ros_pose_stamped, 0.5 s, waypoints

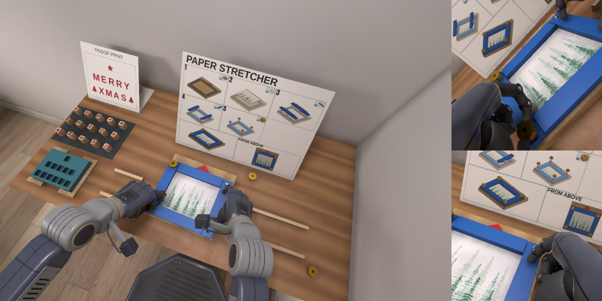R 407 -59 846, 1 43 -90, 100 -3 0, 49, tips 16 3 124, 15 89 124, 6 43 74, -10 40 66, -22 39 59. L 338 129 833, 0 0 -100, -97 25 0, 7, tips 9 -31 107, 26 -62 108, 7 -45 70, -10 -41 62, -22 -40 56. Base. Camera 261 -104 1470, 45 12 -88, 33 -94 4
right_pose: {position: {x: 0.4066, y: -0.0590, z: 0.8464}, orientation: {x: -0.699, y: -0.680, z: -0.157, w: 0.155}}
right_gripper: {position: 0.0487}
right_thumb: {thumb_x: 0.0164, thumb_y: 0.0026, thumb_z: 0.1238}
right_index: {index_x: 0.0149, index_y: 0.0892, index_z: 0.1240}
right_middle: {middle_x: 0.0064, middle_y: 0.0435, middle_z: 0.0744}
right_ring: {ring_x: -0.0098, ring_y: 0.0401, ring_z: 0.0662}
right_little: {little_x: -0.0216, little_y: 0.0390, little_z: 0.0594}
left_pose: {position: {x: 0.3377, y: 0.1285, z: 0.8333}, orientation: {x: 0.613, y: -0.790, z: 0.000, w: 0.001}}
left_gripper: {position: 0.0074}
left_thumb: {thumb_x: 0.0087, thumb_y: -0.0309, thumb_z: 0.1070}
left_index: {index_x: 0.0262, index_y: -0.0617, index_z: 0.1081}
left_middle: {middle_x: 0.0066, middle_y: -0.0449, middle_z: 0.0695}
left_ring: {ring_x: -0.0100, ring_y: -0.0413, ring_z: 0.0618}
left_little: {little_x: -0.0218, little_y: -0.0405, little_z: 0.0560}
base: {forward: 0.0000, left: 0.0000, turn_left: 0.000}

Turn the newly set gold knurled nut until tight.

right_pose: {position: {x: 0.4034, y: -0.0591, z: 0.8381}, orientation: {x: -0.699, y: -0.681, z: -0.149, w: 0.159}}
right_gripper: {position: 0.0496}
right_thumb: {thumb_x: 0.0133, thumb_y: 0.0027, thumb_z: 0.1239}
right_index: {index_x: 0.0140, index_y: 0.0894, index_z: 0.1241}
right_middle: {middle_x: 0.0064, middle_y: 0.0435, middle_z: 0.0746}
right_ring: {ring_x: -0.0098, ring_y: 0.0401, ring_z: 0.0663}
right_little: {little_x: -0.0216, little_y: 0.0388, little_z: 0.0598}
left_pose: {position: {x: 0.3382, y: 0.1289, z: 0.8328}, orientation: {x: 0.613, y: -0.790, z: 0.000, w: 0.001}}
left_gripper: {position: 0.0113}
left_thumb: {thumb_x: 0.0058, thumb_y: -0.0281, thumb_z: 0.1062}
left_index: {index_x: 0.0290, index_y: -0.0652, index_z: 0.1074}
left_middle: {middle_x: 0.0066, middle_y: -0.0449, middle_z: 0.0687}
left_ring: {ring_x: -0.0101, ring_y: -0.0412, ring_z: 0.0619}
left_little: {little_x: -0.0210, little_y: -0.0406, little_z: 0.0553}
base: {forward: 0.0001, left: 0.0000, turn_left: 0.000}
